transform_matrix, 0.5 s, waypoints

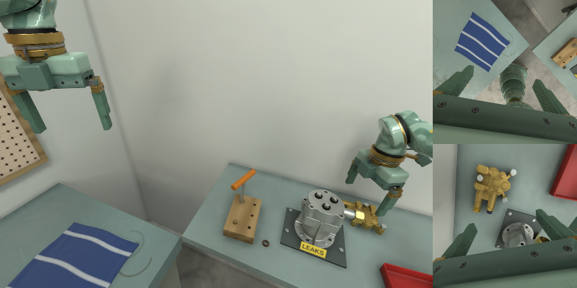R 507 -469 983, -1 0 -100, -100 1 1, 110. L 516 221 1239, 0 0 -100, 0 -100 0, 110. Base. Camera 149 -10 1412, 84 -9 -54, -11 -99 0
right matrix: -0.005 -1.000 -0.008 0.507 -1.000 0.005 0.004 -0.469 -0.004 0.008 -1.000 0.983; gripper: 0.110
left matrix: 1.000 0.001 -0.002 0.516 0.001 -1.000 0.000 0.221 -0.002 0.000 -1.000 1.239; gripper: 0.110
base: 0.000 0.000 0.000

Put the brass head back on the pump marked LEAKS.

right matrix: -0.502 -0.865 -0.002 0.522 -0.865 0.502 -0.006 -0.528 0.006 -0.001 -1.000 0.915
left matrix: 1.000 0.001 -0.003 0.516 0.001 -1.000 0.000 0.221 -0.003 0.000 -1.000 1.239
